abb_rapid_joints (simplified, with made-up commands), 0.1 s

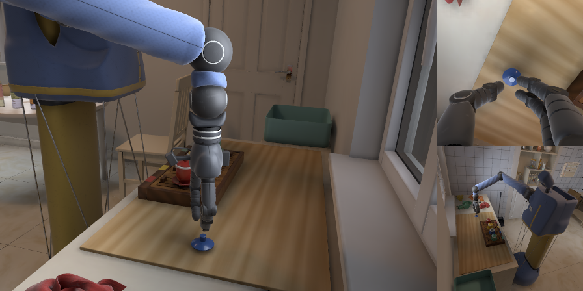R joints 106 77 -124 99 -72 0 1, 623 -673 91, 0 0 -100, -35 94 0, 23, tips 0 -23 177, 15 22 178, -15 22 178. Torso joints 758. Base. Camera 761 -1348 475, -16 94 -30, 98 18 4
MoveAbsJ [106.4,76.8,-124.0,98.9,-71.6,0.5,0.8], v10, fine, tool0;
g_MoveTo 22.7;
Set_thumb [0.0,-23.5,176.6];
Set_index [15.2,21.7,178.2];
Set_middle [-15.2,21.7,178.1];
Set_torso [758.0];
Set_base [0.0,0.0,0.0];

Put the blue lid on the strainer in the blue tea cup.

MoveAbsJ [105.5,76.1,-125.7,98.3,-69.0,0.3,0.5], v150, fine, tool0;
g_MoveTo 23.1;
Set_thumb [0.0,-24.3,176.5];
Set_index [15.2,22.4,177.8];
Set_middle [-15.2,22.0,178.2];
